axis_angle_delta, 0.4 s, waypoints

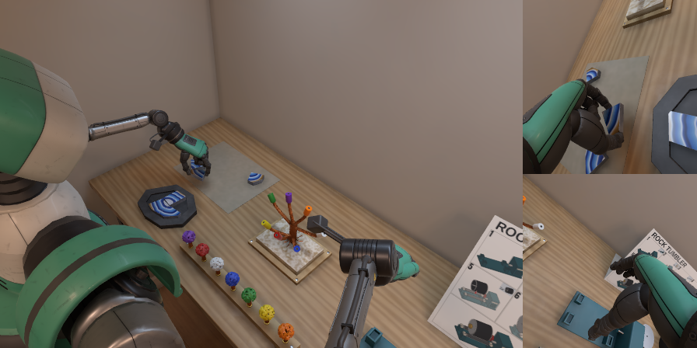R 418 -397 1042, 0 0 -100, 100 0 0, 96, tips 15 -12 123, 21 106 124, 4 106 125, -13 107 122, -28 104 102. L 524 298 837, 0 1 -100, -63 78 1, 27, tips 15 -17 124, 15 -75 125, 7 -44 66, -10 -40 59, -21 -41 53. Base. Camera -23 -545 1678, 53 53 -66, 70 -71 -1

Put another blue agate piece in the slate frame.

right position: 0.0 0.0 0.0
left position: -3.4 0.8 0.4; rotation: -0.02 0.01 -1.00 39.8; gripper: 1.2; thumb: 0.1 -1.0 -0.2; index: 0.1 1.2 -0.2; middle: 0.0 0.0 -0.3; ring: 0.0 -0.1 -0.2; little: 0.0 -0.1 -0.2
base: 0.0 0.0 0.0
